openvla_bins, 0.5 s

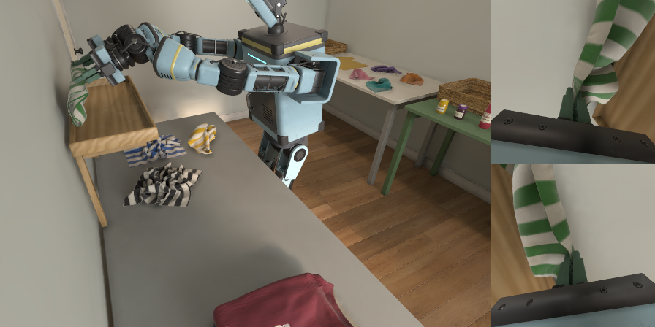R -615 -365 1079, -83 54 -14, -32 -68 -66, 3. L -518 -258 915, -84 53 -12, 33 68 66, 3. Base. Camera 1611, 0 -83 -56

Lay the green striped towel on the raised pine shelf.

125 146 139 128 128 128 0 126 146 138 128 128 128 2 128 128 128
